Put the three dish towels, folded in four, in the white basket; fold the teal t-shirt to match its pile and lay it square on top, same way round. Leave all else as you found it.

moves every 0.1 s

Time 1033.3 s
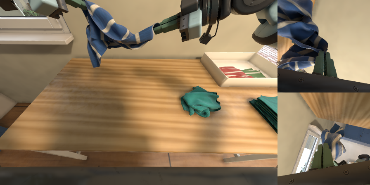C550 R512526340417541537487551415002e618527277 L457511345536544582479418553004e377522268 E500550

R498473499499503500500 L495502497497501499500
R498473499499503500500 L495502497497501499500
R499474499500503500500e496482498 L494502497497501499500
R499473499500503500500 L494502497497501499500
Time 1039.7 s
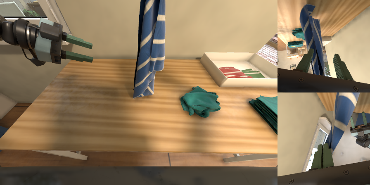C550 R511489339423542549474549417002e608505276 L456543330580548536481464591050e365541256 E500550

L507524498492506493500
L505516498494504494500
L503508499497502497500
hold
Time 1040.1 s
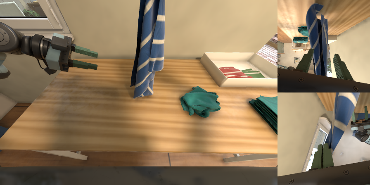C550 R511489339423542549474549417002e608505276 L458549330585545528483472594050e365546257 E500550

hold
hold
hold
hold
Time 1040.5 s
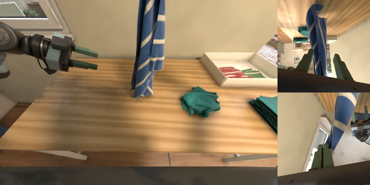C550 R511489339423541549474549417002e608505276 L458549330585545528483472594050e365546257 E500550

hold
hold
hold
E500487
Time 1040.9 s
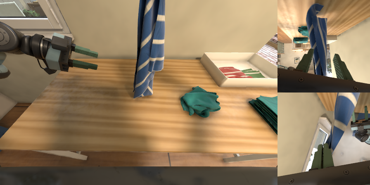C550 R511489339423542549474549417002e608505276 L458549330585545528483472594050e365546257 E500550

E500462
E500438
E500431
E500446
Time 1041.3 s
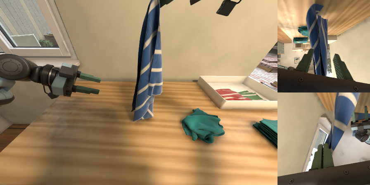C536 R511494336423542549473549417002e608510273 L458554327585545528484472595050e365551255 E500536

hold
hold
hold
hold
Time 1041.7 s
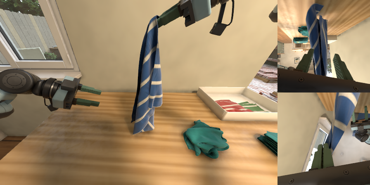C532 R511496336423542549473549417002e608512272 L459556327585545528484472595050e365553255 E500532

hold
hold
hold
hold
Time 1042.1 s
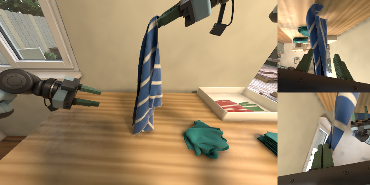C532 R511496336423542549473549417002e608512272 L459556327585545528484472595050e365553255 E500532

hold
hold
hold
hold
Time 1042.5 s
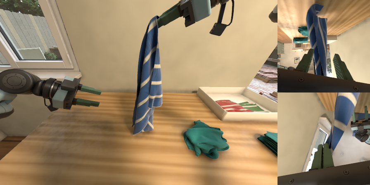C532 R511496336423542549473549417002e608512272 L459556327585545528484472595050e365553254 E500532

hold
hold
hold
hold
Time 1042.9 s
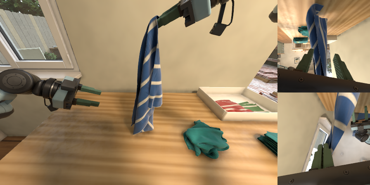C532 R511496336423542549473549417002e608512272 L459556327585545528484472595050e365553254 E500532

hold
hold
hold
hold
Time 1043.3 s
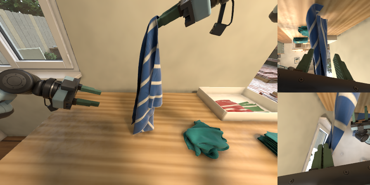C532 R511496336423542549473549417002e608512272 L459556327585545528484472595050e365553254 E500532

hold
hold
hold
L502505500
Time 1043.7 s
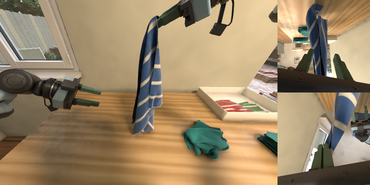C532 R511496336423542549473549417002e608512272 L459556327585545528484472595050e365553255 E500532

L504512501499501501500
L507520502498502501500
L509524502497501501500
L510526502497501502500e504506506
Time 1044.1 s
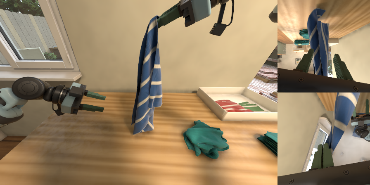C532 R511496336423542549473549417002e608512272 L462565328584547525486475596050e367556256 E500532

L509527502497501502500e505505507
L509526503497501502500e506506508
L509526502497501502500e506509507
L509526502498502502500e507508508
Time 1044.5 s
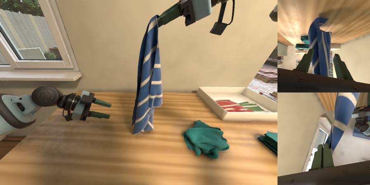C532 R511495336423541549473549417002e608512272 L466577329584551521489479597050e369559260 E500532

L509526502498502502500
L510526502497501502500
L510526503497501502500
L509526503497501501500
